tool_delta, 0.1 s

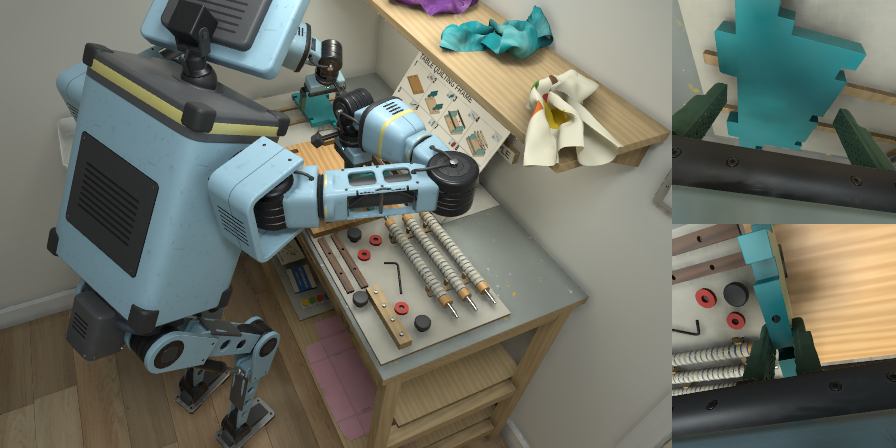R 65 863 994, 3 100 -8, -40 9 91, 18. L -23 934 1452, -14 94 31, -91 0 -41, 110. Base. Camera 992, 2 71 70, 100 -3 0

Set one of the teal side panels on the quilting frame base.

R500502503500500500482 L500500500 B500500500
